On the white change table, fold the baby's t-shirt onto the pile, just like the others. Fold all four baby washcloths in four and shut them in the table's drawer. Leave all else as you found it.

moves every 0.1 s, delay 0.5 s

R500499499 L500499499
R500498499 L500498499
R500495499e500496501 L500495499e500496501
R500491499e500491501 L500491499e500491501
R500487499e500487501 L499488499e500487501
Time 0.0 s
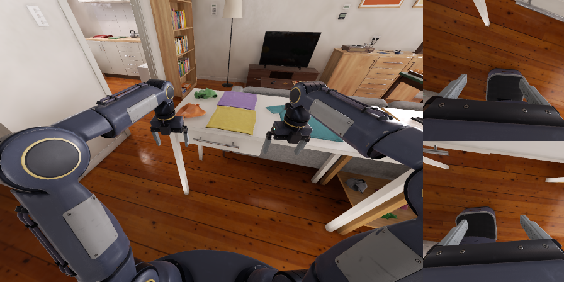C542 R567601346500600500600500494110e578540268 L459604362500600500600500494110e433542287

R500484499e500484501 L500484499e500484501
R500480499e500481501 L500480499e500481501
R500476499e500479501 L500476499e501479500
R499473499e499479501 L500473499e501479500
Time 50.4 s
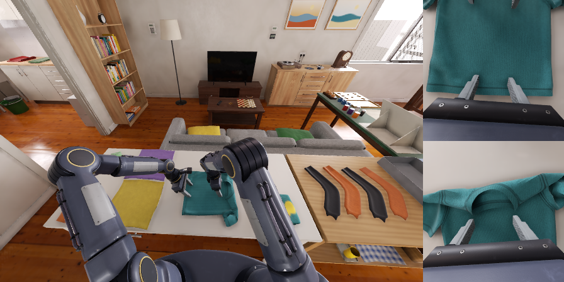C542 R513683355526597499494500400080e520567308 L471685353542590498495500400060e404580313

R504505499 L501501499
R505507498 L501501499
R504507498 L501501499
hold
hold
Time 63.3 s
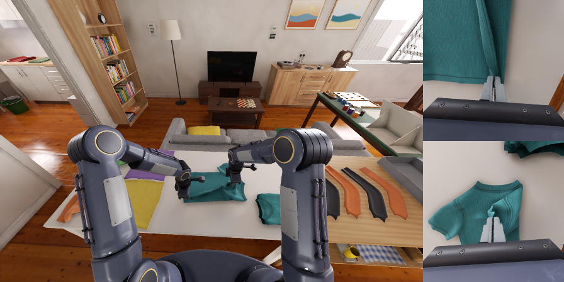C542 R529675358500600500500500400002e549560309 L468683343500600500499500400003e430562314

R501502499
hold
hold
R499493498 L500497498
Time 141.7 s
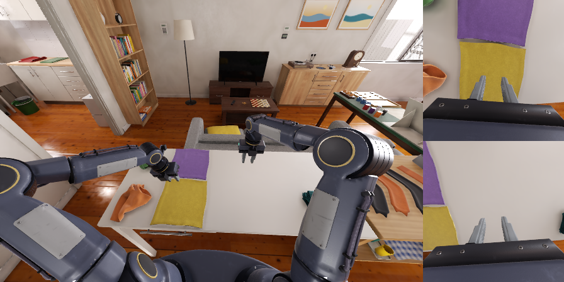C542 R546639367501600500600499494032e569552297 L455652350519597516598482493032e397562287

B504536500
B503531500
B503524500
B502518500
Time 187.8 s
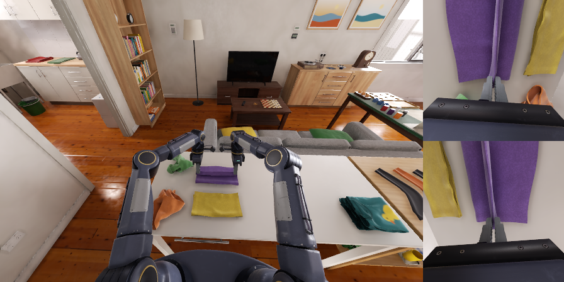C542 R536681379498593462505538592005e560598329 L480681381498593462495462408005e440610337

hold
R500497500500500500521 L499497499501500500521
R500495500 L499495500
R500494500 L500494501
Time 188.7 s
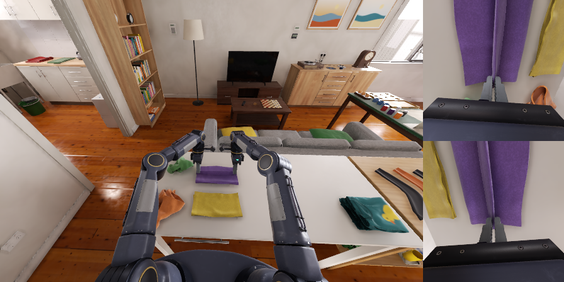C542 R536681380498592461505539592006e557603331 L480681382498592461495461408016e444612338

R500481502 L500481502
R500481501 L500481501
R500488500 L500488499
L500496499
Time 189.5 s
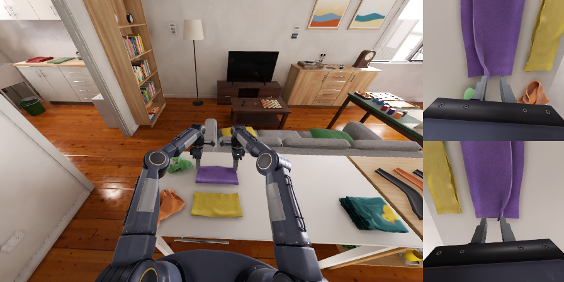C542 R536672382498592461505539592026e555601330 L480672384498592461495461408026e446608337

R500499497 L500499498
hold
L500499498
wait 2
R498498491501503499500 L500498498501497501500
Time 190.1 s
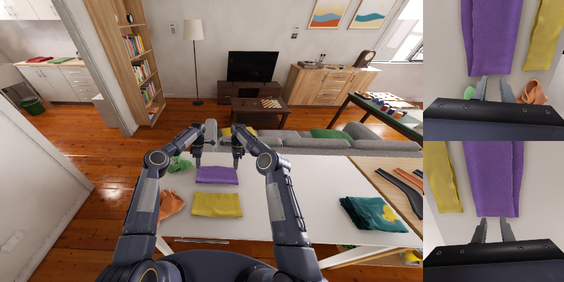C542 R536672382498592461505539592026e555600330 L480672384498592461495461408026e446608337

R495496482503507498504 L500496498502493502504
R492494474504511498500 L500494499503489503500
R490494469505514497506 L501495499504486503507e490496498
R488495469505514497500 L501495499505486503500e488495498
R487495469506515497503 L501495499505485503507e489494498
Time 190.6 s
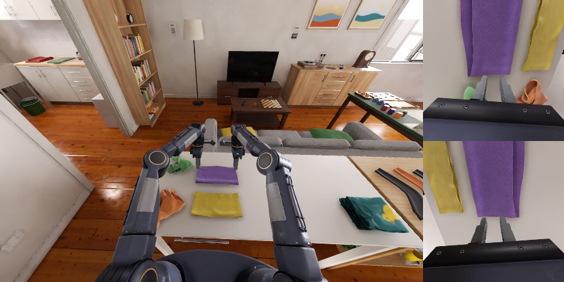C542 R536672381498592461507539592026e557598329 L480672384498592461497461408026e445608337

R487496471506515497500 L502496499505485503500
R487496472505514497503 L501497499505486503500
R485497474505514497500 L501497499505486504500
R485498476505514497500 L501497499504486503505
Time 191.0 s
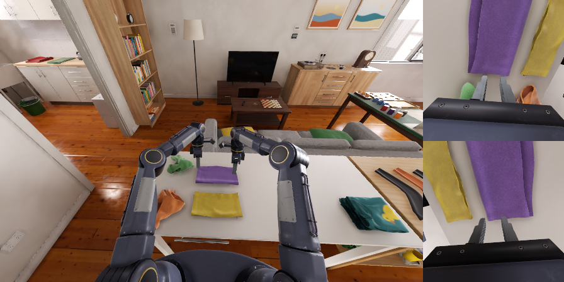C542 R532670371496595468524532592032e564581322 L481670384500594466513466407033e440605336

R486498477505514497500 L501498499504485503500
R486498479505515497505 L501499499505485503503
R485498481506515497500 L502499498505486503500
R484499482506514497500 L502498498505486503500
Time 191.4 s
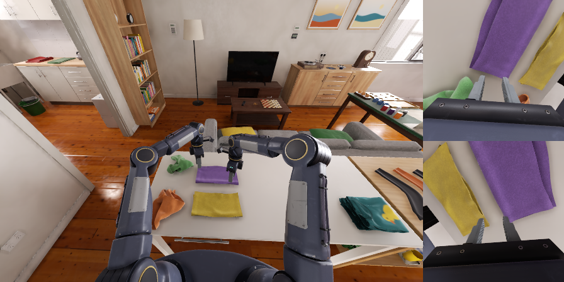C542 R525669357494598479547521585038e565568314 L481668385502597474538476411035e436600335

R484499485505514497500 L502499499504486504500
R484499486505515497505 L501499499504486504505e499497499
R484499488505514497500 L502499498505486503500
R483499490505514497500 L501499498505485503500
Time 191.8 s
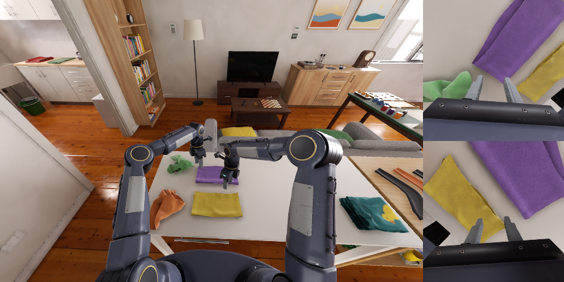C542 R520668349495599487564513575043e560560308 L482668385503598481556483419043e434596334

R480500491504515498500e480497495 L502500498503485502500
R477501492503516500500 L504500497502485501500
R475501493503515501500 L504501497502485501500
R472501493503515501500 L504502496503485500500
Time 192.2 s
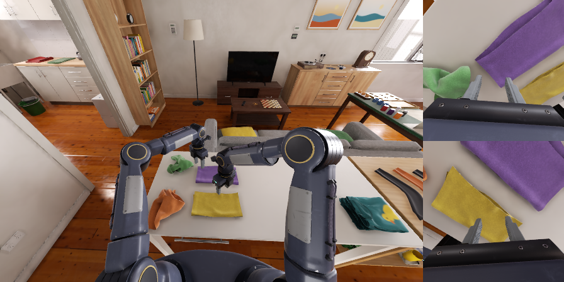C542 R512668343498600496580504560048e551555303 L483668384501599488573491432048e432593333

R470503494503515501500 L504503495503485500500
R471505495503516501500 L503504496502484501500
R475506495502516501500 L504506497502484501500
R478507496503515501500 L504507497502485500500
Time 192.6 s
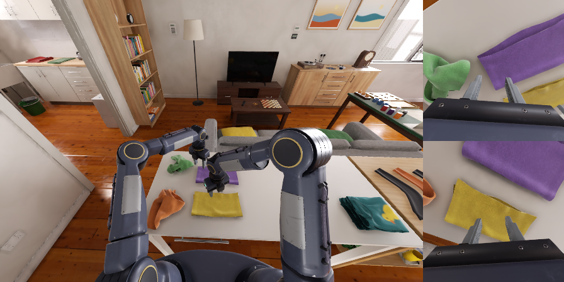C542 R502668340499600503593499538048e542553301 L484668384500600493588497453048e433590332

R484508497503515501500 L503508497502485500500e500502501
R490511498502514501500 L502510498502486501500e500505502
R495517499501509501500 L501516499502491501500e502508504
R500520500501503500500 L501521499501497500500
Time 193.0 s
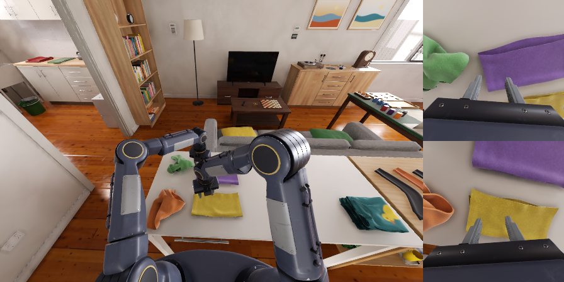C542 R490670338500600506599499517048e530554299 L485670383500600496596499473048e433588331

R501514499 L501514498
R501504499 L500504499
hold
hold
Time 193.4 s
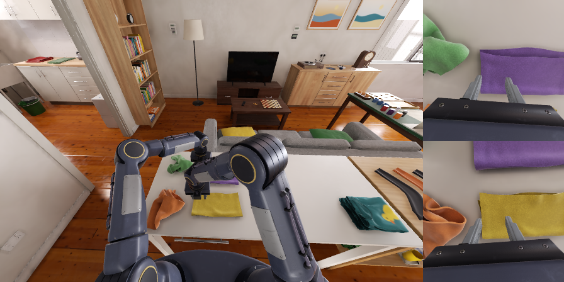C542 R484677337500600510600500495048e521557298 L486676382500600500600500495048e433590332

hold
hold
L501498499
R501499500 L501498500
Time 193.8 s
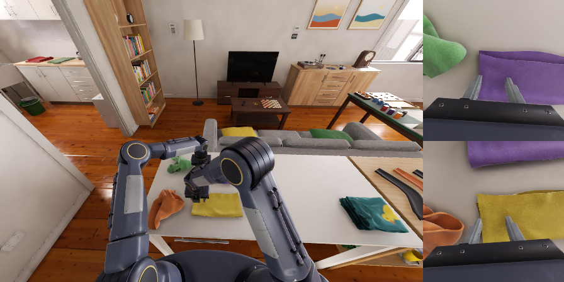C542 R484680337501599510600500495048e519559299 L486680382500600500600500495048e433592332

hold
hold
hold
R501504499499500500500 L501504498
R502508498498500500500 L502509498
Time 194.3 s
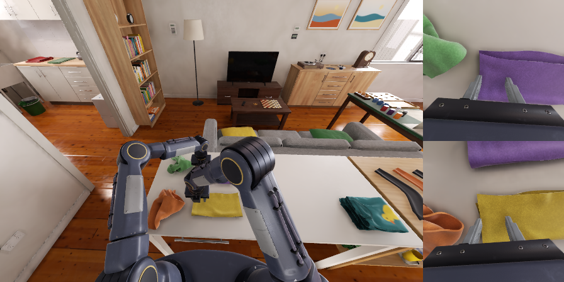C542 R484680338501599510600500495048e519559299 L486680382500600500600500495048e433592332

R503509498498500500500 L502511499
R502508499498500501500 L502509499
R502506499 L501505499
R501502499500500500500
hold
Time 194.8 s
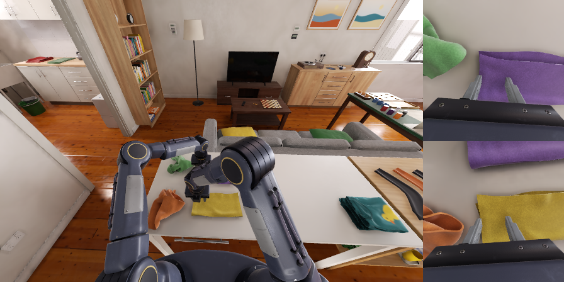C542 R484682338501600509600500495048e519561301 L487682382500600500600500495048e434593333

hold
hold
R501501499 L500501499
L500502499
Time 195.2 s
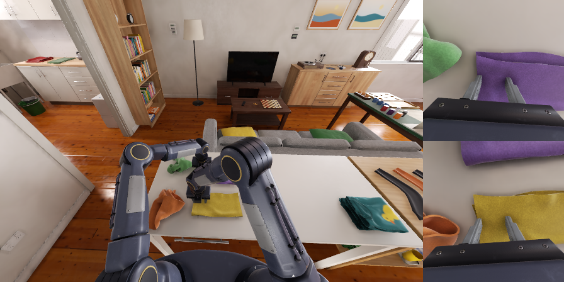C542 R485685337500600507600501495048e519562302 L487685382500600500600500495048e434594333

R501502499 L500502499
R501502499 L501502499
R501502499
R501502499500500500492 L500503499500500500492
hold
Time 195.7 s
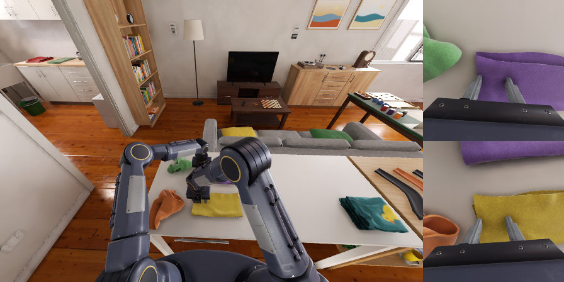C542 R485685337500600507600500495048e519562303 L487685382500600500600500495048e434594333

R501503499
hold
hold
hold
R501503499500500500493 L500503499500500500493
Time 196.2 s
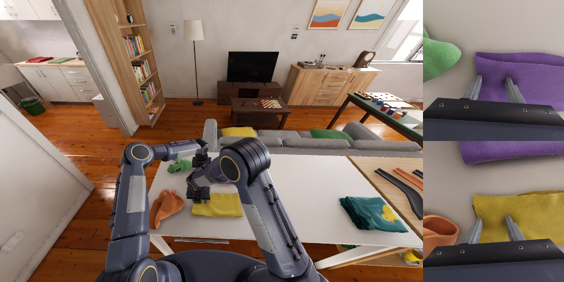C542 R485685338500600507600500495048e519563303 L487686382500600500600500495048e434595334

L501503499
hold
hold
R501502499500500500492 L501502498500500500492
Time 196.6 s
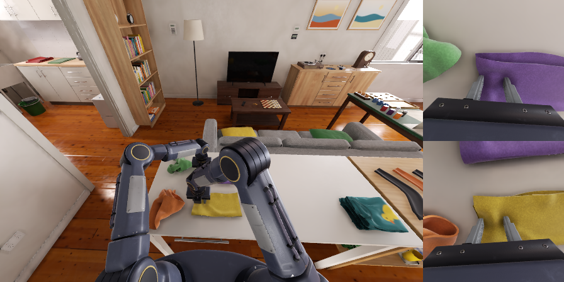C542 R485685338500600507600500495041e518563303 L487686383500600500600500495040e434595334

hold
R502503499 L501503499
hold
R502503499500500500493 L501503499500500500493
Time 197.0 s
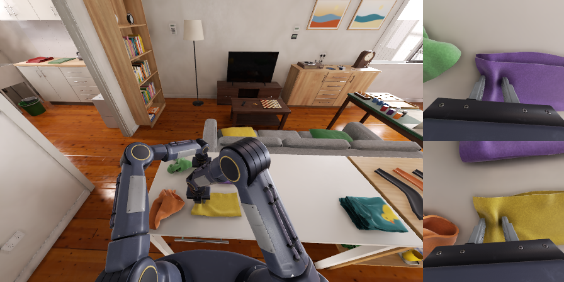C542 R485685338500600507600500495034e518563303 L487686383500600500600500495034e434595334

hold
R502502499500500500492 L501502499500500500492
R502503499
R502503499500500499493 L502503498500500500493
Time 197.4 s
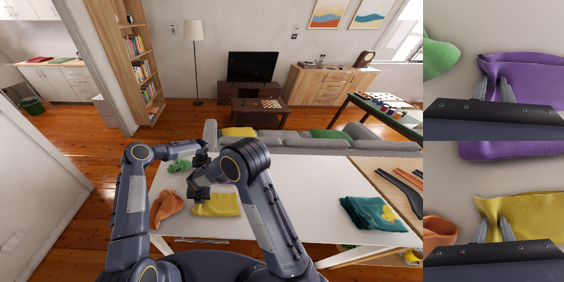C542 R485685338500600507600500495021e519563303 L487685383500600500600500495020e435595334

R502503499500500499493 L502503498500500500493
R502503499500500500495 L502503498499500500495
R502503499499500500495 L502503498499500500495
R501503499499500500495 L502503499500500500495
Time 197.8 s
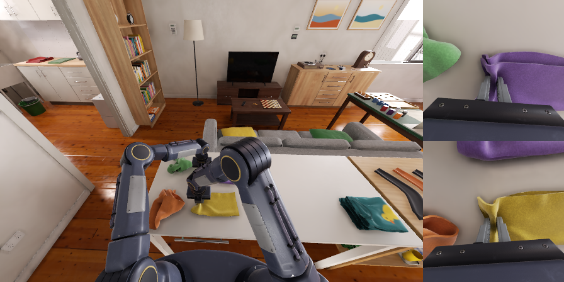C542 R485685338500600507600501495010e519563303 L487685383500600500600500495010e435595334

hold
L502502498
R502503499
L503503498
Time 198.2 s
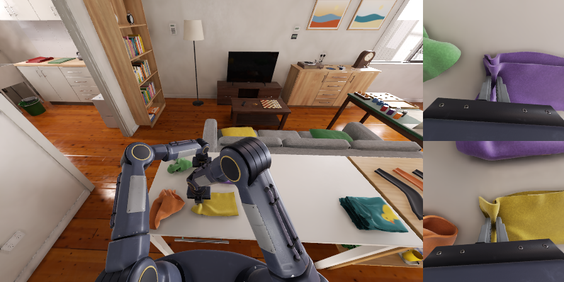C542 R486685338500600507600500495009e519563303 L487685383500600500600500495010e435595334

hold
hold
hold
hold
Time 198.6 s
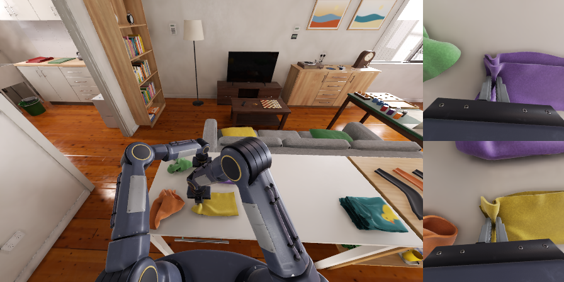C542 R486685338500600507600500495008e519563304 L487685383500600500600500495009e435594334

hold
R502497499 L502498498
R503491499 L503492497
R504486499501501500500 L505486497500501500500
R506481498 L506481497
R508479498501500501500 L508478498500501501500
R510480499500500503500 L510480498500501503500
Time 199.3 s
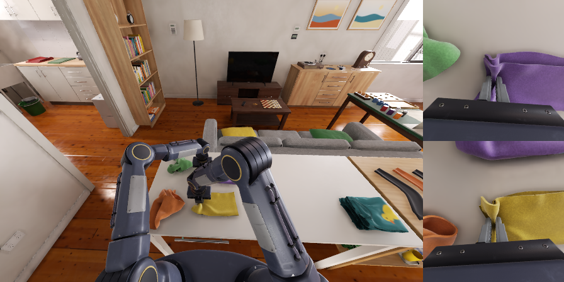C542 R486685338500600506600500495008e520562303 L488685382500600500600500495008e435594334

R513482499500500503500 L513482499500500504500
R515485498500500503500 L515485499500500504500
R516488498500500504500 L517488498500500504500
R517492498500500504500 L517491498500500504500
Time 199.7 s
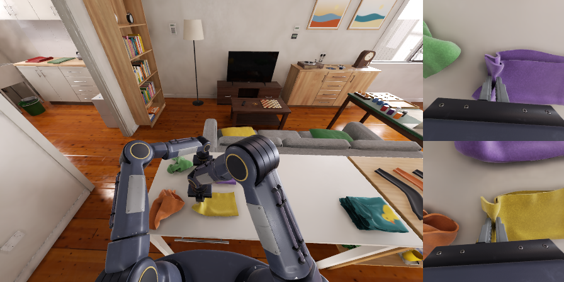C542 R488677337500600508600501495008e524557300 L490677381500600500600500494008e436590332

R516494499500500504500 L516494498500500504500
R513496499 L512496498e513504502
R507498499500501502500 L507498499501500501500e506504502
L502499499
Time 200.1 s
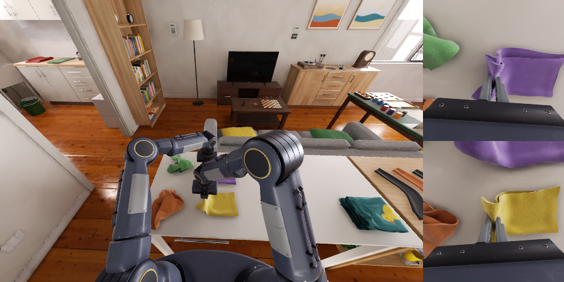C542 R494671337494600508600506495008e534552297 L496671381494600500600506494008e444587332

R500500499500500500500
hold
hold
hold
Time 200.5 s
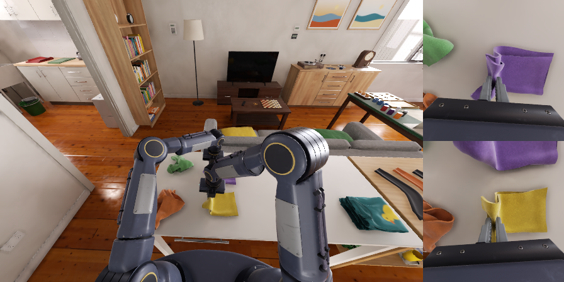C542 R499669337490599508599510495008e540550297 L501669381490600500599510494008e449588333

hold
R503499498500500502500 L504499499500500502500
R507500498501500504500 L509499499500500504500
R511501499501500505500 L514500498500500505500
R514501499500500506500 L517501498501500506500
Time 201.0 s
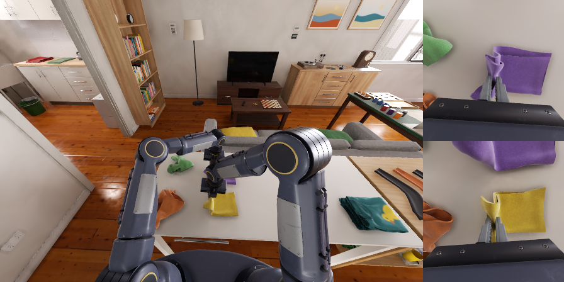C542 R500669337490599508599510495008e540550297 L501669381490600500599510494008e449588333

R515502498500500506500 L517502499501500507500
R515503498500500507500 L516504498501500507500
R515506499500500506500 L516506498501500506500
R515508499501500506500 L515508499501500506500
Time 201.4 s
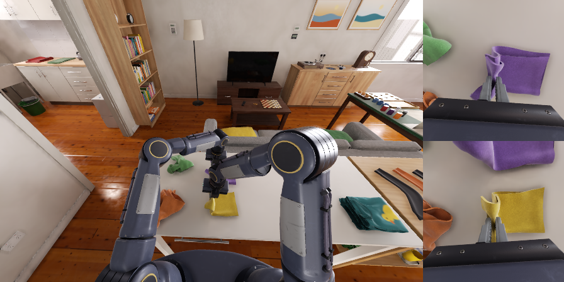C542 R502669337486599508599514495008e544550297 L505669381486599500599514494008e455589333

R514510499501500506500 L513510498500500506500
R513511498500500506500 L512511498500500505500
R512512498500500506500 L512512498501500506500
R510513498500499506500 L511513499501500506500
